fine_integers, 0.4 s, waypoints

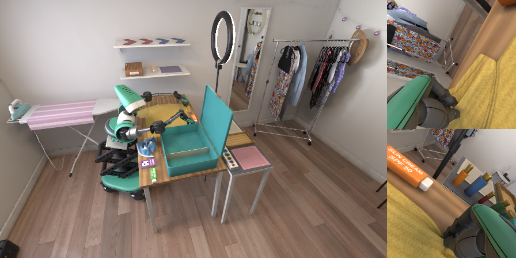R 739 -39 801, 2 1 -100, 100 2 2, 0, tips 16 40 124, 21 51 126, 3 46 124, -12 47 122, -28 49 109. L 791 428 805, 14 31 -94, -97 24 -6, 0, tips 16 -39 125, 22 -52 126, 3 -47 125, -12 -47 122, -28 -49 109. Base. Camera 345 -1570 1895, 22 79 -58, 97 -25 2
73863,-3875,80055,21989,22325,389,0,1558,3971,12445,2143,5127,12591,262,4590,12422,-1244,4729,12195,-2765,4898,10934,79053,42783,80481,-17528,22156,2352,0,1589,-3894,12508,2194,-5223,12626,315,-4695,12513,-1239,-4693,12197,-2799,-4939,10935,0,0,0

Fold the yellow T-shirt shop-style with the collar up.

73559,-3888,81589,22002,22361,254,0,2123,7835,10138,1809,2533,11246,558,3645,11862,-1245,4738,12201,-2750,4975,10933,78513,42731,82871,-17533,22162,2365,0,2086,-8041,10083,1800,-2603,11316,470,-3620,11847,-1239,-4686,12197,-2751,-4963,10933,36,10,1
